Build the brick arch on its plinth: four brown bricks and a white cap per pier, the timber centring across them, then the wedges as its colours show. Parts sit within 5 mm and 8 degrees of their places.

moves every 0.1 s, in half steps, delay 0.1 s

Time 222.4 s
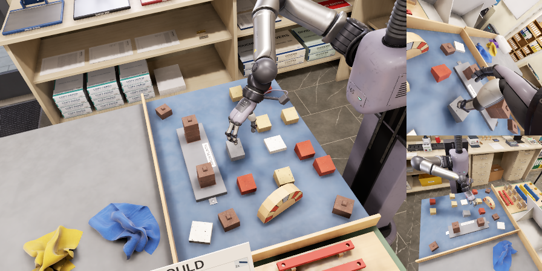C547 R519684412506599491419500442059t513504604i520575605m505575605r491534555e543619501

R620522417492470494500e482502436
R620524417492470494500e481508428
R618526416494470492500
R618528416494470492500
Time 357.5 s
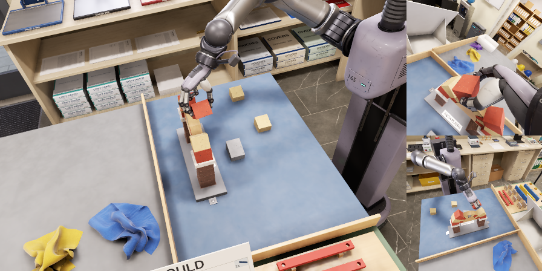C547 R482651409510595469405500469043t512511604i520566605m506566605r492536547e540609493

R491532485
R499518494
hold
R503500500
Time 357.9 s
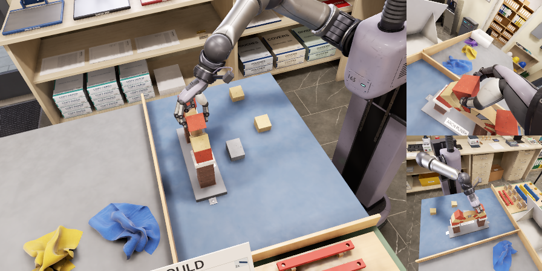C547 R480656406509594467403500475043t512511604i519566605m505566605r492536547e539611491

hold
R503498500
hold
hold
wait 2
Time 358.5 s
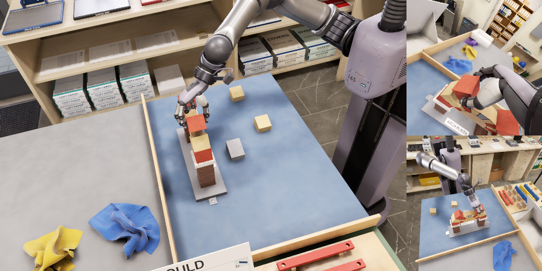C547 R480656406508594467403500475043t512511604i519566605m505566605r492536547e539611491

R504496501
hold
hold
R506496499
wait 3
R502512501
R500526503
R500530503
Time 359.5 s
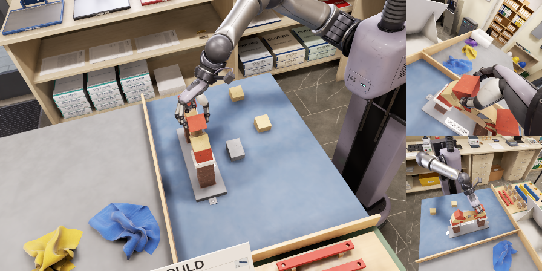C547 R480658406508594467403500475043t512511604i519566605m505566605r492536547e539611491

R500526503
R502516501
R503508500
hold
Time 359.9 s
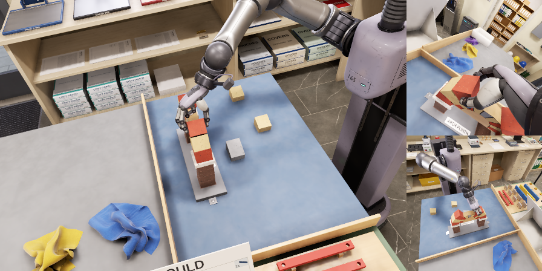C547 R480662407508594467403500475043t512511604i519566605m505566605r492536547e539612491

R504500498
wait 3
Rt501512499i500494500m500494499
R503496500t501500500i500499500m500499500
R503494500t500499500i500502500m500502500
R503490500t500498500i500503500m500503500
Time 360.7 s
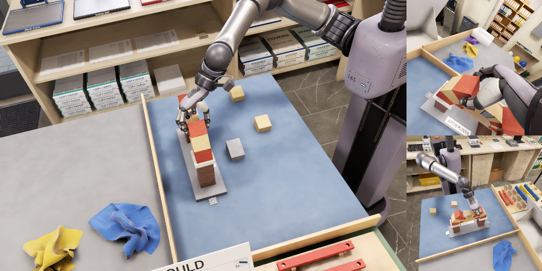C547 R480662407508594467403500475045t512509605i520567605m505567606r492536547e539612491

R503472500t500497500i500504500m500504500
R506452502500498500500t500493500i500507500m500507500r500499502
R517426511500494500500t500495500r500499504
R531412525502488501500r500499504e514478537
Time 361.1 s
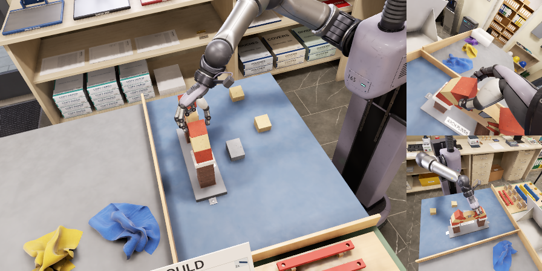C547 R480657407509594467403500474056t512504605i520573605m505573606r492535548e540610492

R547434541507468504500r500499505e508490560
R558468550513446506500r500499504e499508574
R558500552516430508500e493524575
R556518548517422511500t500501500r500500502e488536568
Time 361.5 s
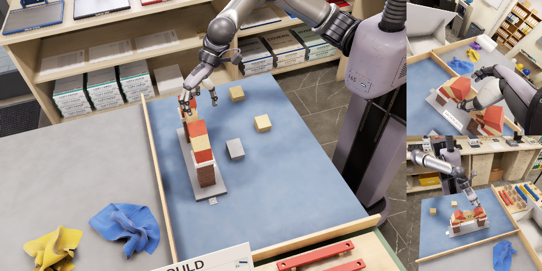C547 R489648415513596476414500450060t512503605i520575605m505575606r492534554e540610503

R553528543515420513500
R551534542514418514500
R550536540513418516500
R550540540512418517500
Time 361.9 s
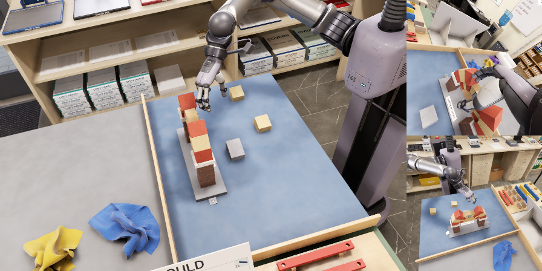C547 R497653422514598490441500419059t512503605i520575605m505575606r492534555e538617513

R550540540508418519500
R551542539505418519500
R548544539504418521500e495546535
R548546539502418520500
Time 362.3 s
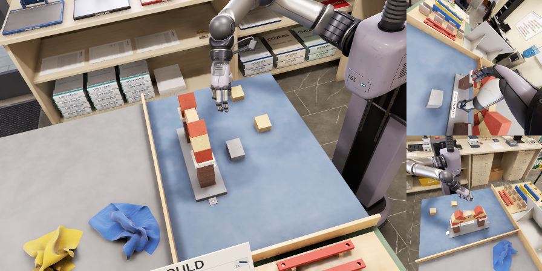C547 R506661431504600499492500400059t512503605i520575605m505575606r492534555e538624520

R546546538499418520500
R545546539496418520500
R545548539495418519500
R547548541490418518500
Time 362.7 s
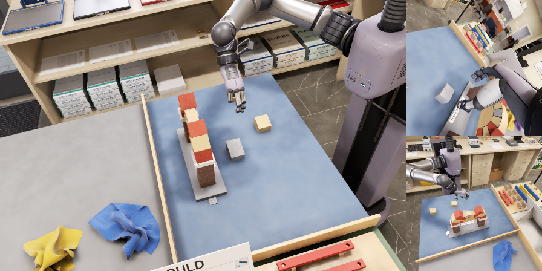C547 R513670438492600497539500408059t512503605i520575605m505575606r492534555e538631525

R544550541489418517500
R544550541487418515500
R542550540486418514500
R542552540486418511500
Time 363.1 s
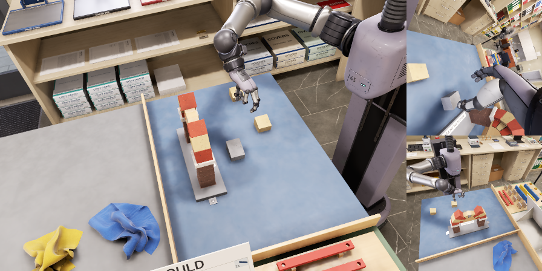C547 R519677444487598486574500432059t512503605i520575605m505575606r492534555e539636529

R540552540482418509500
R538552539481418508500e501534511
R538554539481418505500
R536554538480420502500
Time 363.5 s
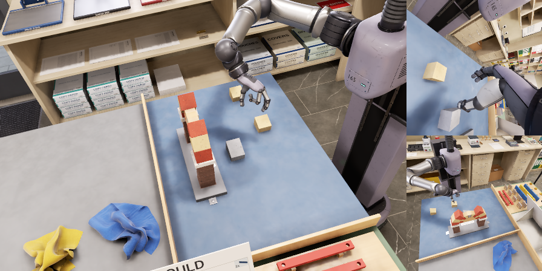C547 R527687451494595469598500481059t512503605i520575605m505575606r492534555e539641531

R533552535482426500500
R530550530484434500500
R524546525488454498500
R520540519493472499500
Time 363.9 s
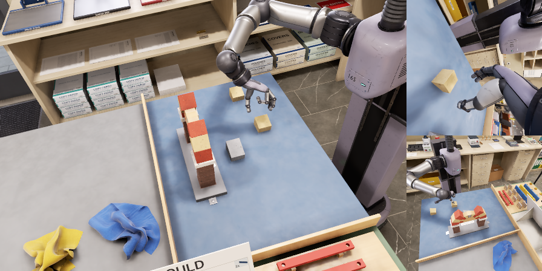C547 R532696456508591460598500520059t512503605i520575605m505575606r492534555e538644531

R514530511
R509520505
hold
hold
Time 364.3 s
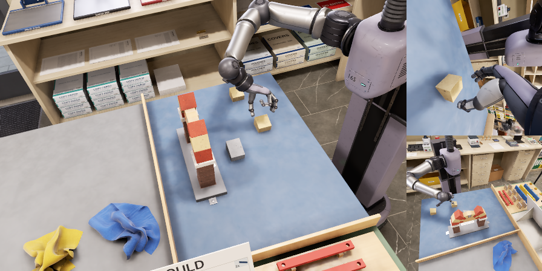C547 R534701458510591459597500525059t512503605i520575605m505575606r492534555e539646531

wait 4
R500500500
hold
hold
R501498498
hold
hold
R503524497500498500500
R501548496
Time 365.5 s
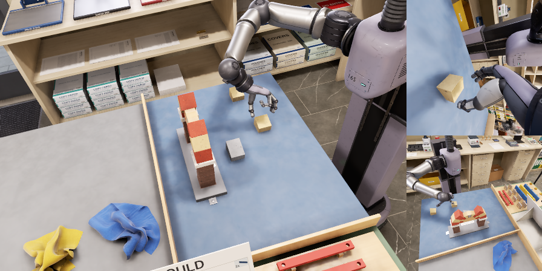C547 R534702458510591459597500525059t512503605i520575605m505575606r492534555e539646531

R501562496
R500560497t500504500i500496500m500496500
R503544500t500511500i500488500m500488500
R503526500t500511500i500488500m500488500
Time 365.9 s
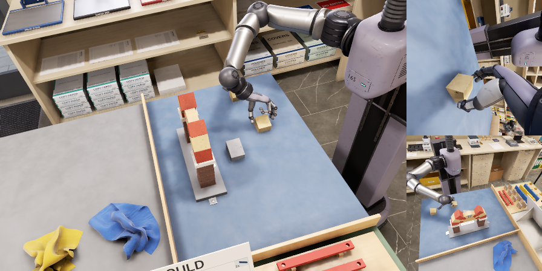C547 R533711457511591459597500526055t512505605i520573605m505573606r492534555e537648529

R503512500t500511500i500488500m500488500
Rt501503500i500499500m500499499
Rt502513498i500497499m500496498r500500498
Rt503522496i499493498m500493497
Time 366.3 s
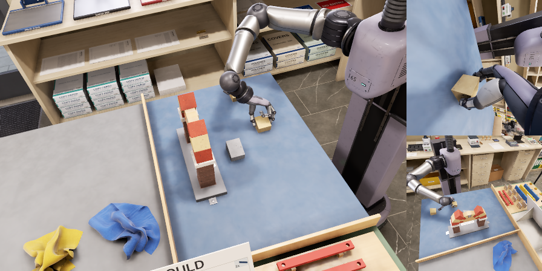C547 R534713458511591459597500526044t512509605i520566605m505566605r492534555e537649529

Rt503523496i499491499m500491498r500500497
Rt503523496i499488499m500488498
Rr500500498
Rm500488497r500500498
Rm500489497r500500498
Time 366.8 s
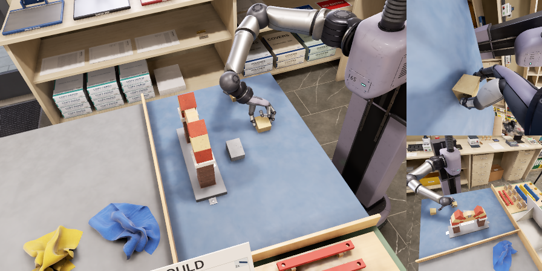C547 R534713458511591459597500526043t512511604i520566606m505566605r492534551e537649529

hold
Ri499489498r500500498
R501498498
R501482498
R498460496502504501500r500501498
R492428491506516502500
R489408486512530502500
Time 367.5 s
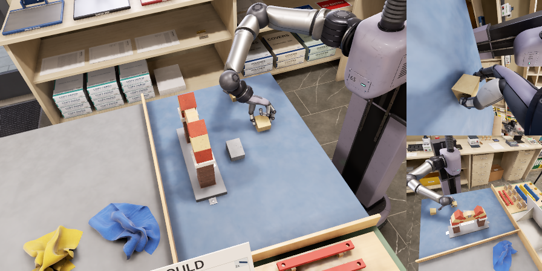C547 R533709457510591459597500524043t513510605i519566605m505566605r492535548e538647530

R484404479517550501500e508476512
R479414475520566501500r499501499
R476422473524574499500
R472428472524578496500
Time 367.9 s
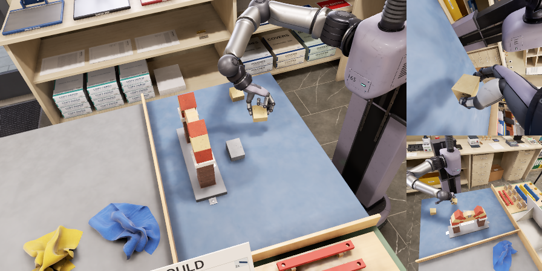C547 R530694454498595468600500495043t513510605i519566605m505566605r491535547e539643532

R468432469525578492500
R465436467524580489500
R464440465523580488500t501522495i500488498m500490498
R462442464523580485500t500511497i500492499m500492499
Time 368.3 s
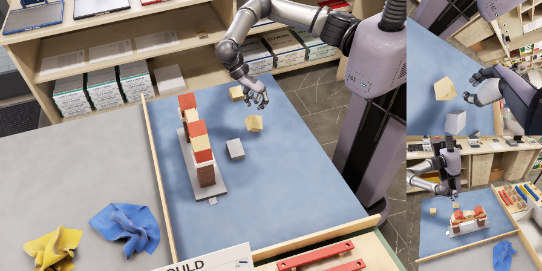C547 R523682449491599487584500445010t514532601i519555604m505555603r491536546e539638530

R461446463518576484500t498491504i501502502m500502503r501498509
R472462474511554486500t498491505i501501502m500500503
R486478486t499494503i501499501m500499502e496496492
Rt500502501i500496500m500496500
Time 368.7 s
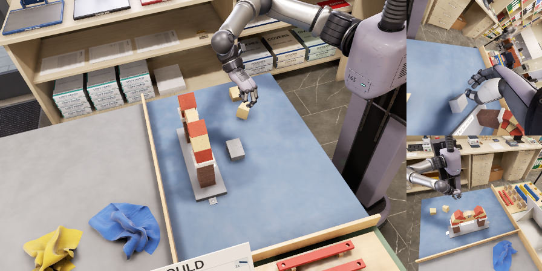C547 R518675445497600497561500421014t513527604i520554605m505554605r492534554e538634527

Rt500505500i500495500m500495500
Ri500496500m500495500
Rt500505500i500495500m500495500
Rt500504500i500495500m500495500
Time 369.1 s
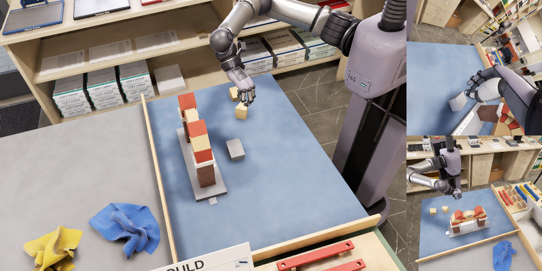C547 R517674445497600498559500420004t513531604i520549605m505548605r492534555e538634527

Rt500504500i500495500m500495500
R502498501500502500500t500496500i500502500m500505500
R496494517504506495500t500485500i500512500m500515500
R489494535508516491500t500477500i500523500m500523500
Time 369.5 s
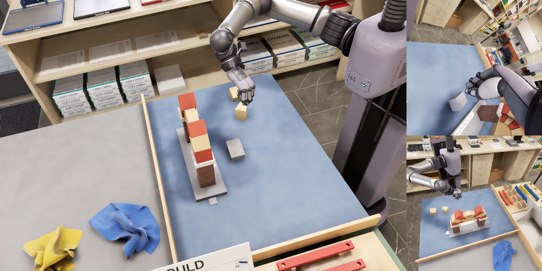C547 R517674445498600498558500419007t513530605i520548605m505550605r492534555e538634527

R481506554513532477500t500474500i500526500m500522500
R475524565517546467500i500519500m500517500
R472540570520556457500
R472550570518562453500
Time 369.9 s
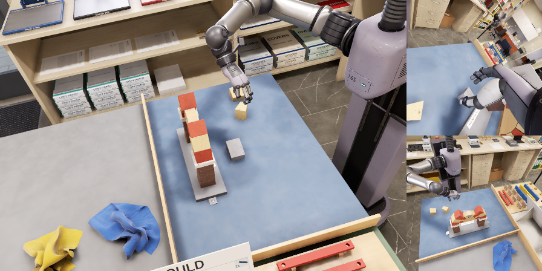C547 R514677456515599505538499407056t513505605i520574606m505573606r492534555e540636532

R470556568515564450500
R472560570510564449500
R472562570503564448500
R473564568499564450500
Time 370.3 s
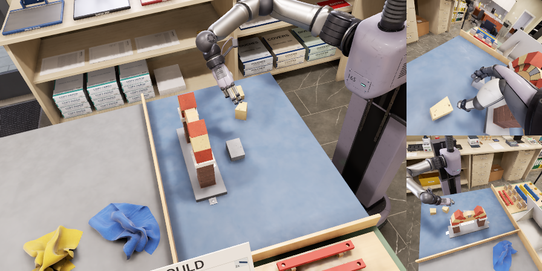C547 R510686466542591502505500400059t513504605i520575606m505575606r492534555e543641538

R477562563495560452500
R483558556493552458500
R489552542492540468500
R497544529495526481500
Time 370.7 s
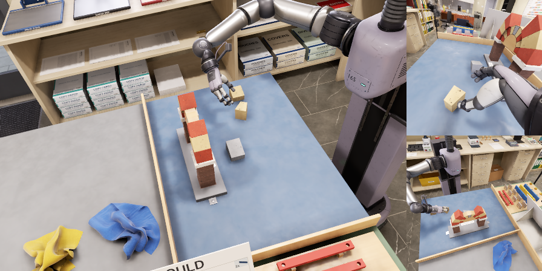C547 R506697477564574479469500405059t513504605i520575606m505575606r492534555e547646542

R504530514498514490500
R506518505
R506508499
hold
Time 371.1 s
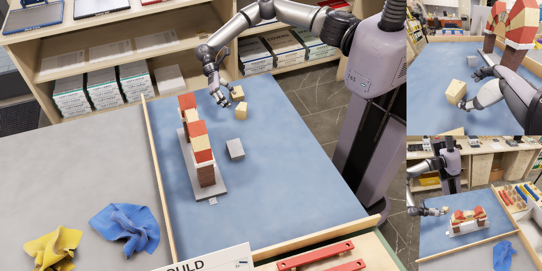C547 R507701479566571474463500407059t513504605i520575606m505575606r492534555e548648543

hold
hold
R512510489500496500500
R521524481500492500500
R535540477500492500500
